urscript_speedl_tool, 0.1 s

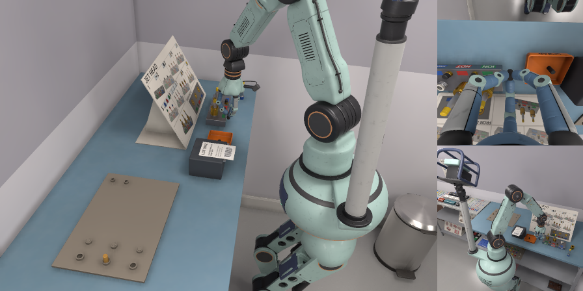R 81 716 1177, 0 100 2, -61 1 -79, 8, tips 0 -11 146, 11 6 146, -10 6 146. Base. Camera 807, 3 60 80, 100 -6 0

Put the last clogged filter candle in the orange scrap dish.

speedl(in_tool([0.069, 0.214, 0.023, 0.00, 0.00, 0.00]), a=5)
rq_move(255)
set_thumb([0.000, 0.000, 0.000])
set_index([0.000, 0.000, 0.000])
set_middle([0.000, 0.000, 0.000])
set_base([0.000, 0.000, 0.00])
